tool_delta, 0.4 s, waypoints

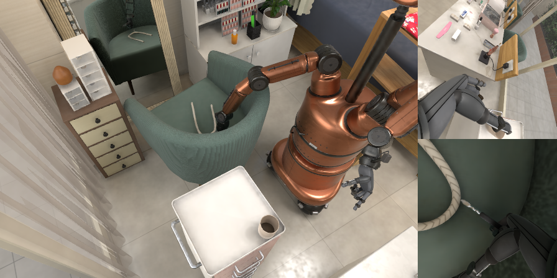R -16 1496 941, -75 60 -26, 65 74 -17, 50, tips 14 -26 96, 19 38 45, 4 37 42, -10 36 44. L 441 922 364, -84 20 -51, -49 -68 54, 61, tips 13 11 103, 13 -89 104, 5 -36 62, -8 -34 56. Camera 1971, -2 84 54, 100 3 0

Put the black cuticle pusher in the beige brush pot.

R489505500500500500500t501500500i500501499m500501500r500501500 L500500500500500500501t500500500i500500500m500500500r500500500
